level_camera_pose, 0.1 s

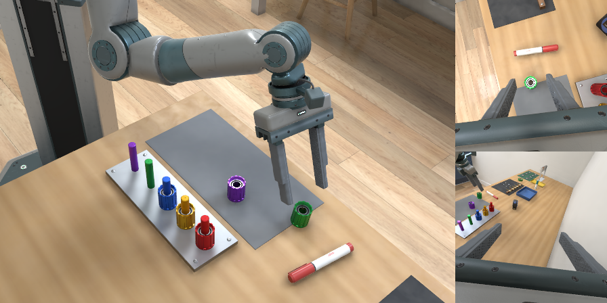R -505 498 601, 74 47 -48, -49 -12 -86, 128. L 154 743 666, 20 92 -34, -85 -1 -52, 66. Camera 839, 2 70 71, 100 -2 0
R374625400574547452451488414128 L539686416520592466415499448066

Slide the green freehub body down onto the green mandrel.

L540691416521592466415500447066
